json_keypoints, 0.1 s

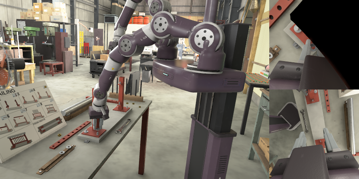R 300 -409 393, 18 29 -94, 85 -53 0, 50. L 410 -179 71, 4 -29 -95, -99 -14 0, 21. Base. Camera 453 809 527, -22 -94 -24, -97 22 5
{"right": {"points": [278.6, -443.9, 505.8, 270.3, -390.6, 393.0, 330.2, -427.7, 393.1]}, "left": {"points": [404.4, -143.9, 185.7, 389.1, -182.1, 71.1, 429.9, -176.3, 71.1]}, "base": [0.0, 0.0, 0.000]}

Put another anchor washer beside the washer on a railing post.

{"right": {"points": [278.5, -444.1, 505.8, 270.2, -390.8, 392.9, 330.1, -428.0, 393.0]}, "left": {"points": [405.0, -144.0, 179.6, 400.2, -180.6, 65.0, 420.0, -177.8, 65.0]}, "base": [0.0, -0.1, 0.001]}
